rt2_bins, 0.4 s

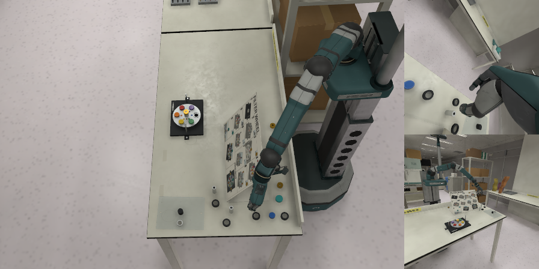R 508 582 1088, 25 -13 -96, 27 96 -6, 24, tips 15 19 124, 15 74 125, 6 43 74. Base. Camera 649 1154 2565, 3 -52 -85, -100 4 -6

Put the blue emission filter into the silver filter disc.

0 72 144 90 130 121 155 191 128 128 128 128 128 128 128 128 128 128 128 128
